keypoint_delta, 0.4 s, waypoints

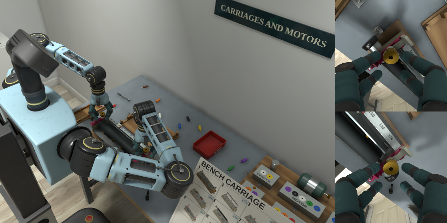R -66 926 784, 1 100 -9, 100 0 9, 33, tips 19 -25 131, 19 25 131, -19 24 131, -19 -24 131. L -290 926 1009, 1 100 -9, 100 0 9, 32, tips 19 24 131, 19 -24 131, -19 -24 131, -19 24 131. Base. Camera 1039, 2 66 75, 100 -3 0

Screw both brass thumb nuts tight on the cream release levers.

R505500506552500472484500552t500501500i500500500m500499499r500501499 L505500506485500551551500473t500500500i500500500m500500500r500500500 B500500500
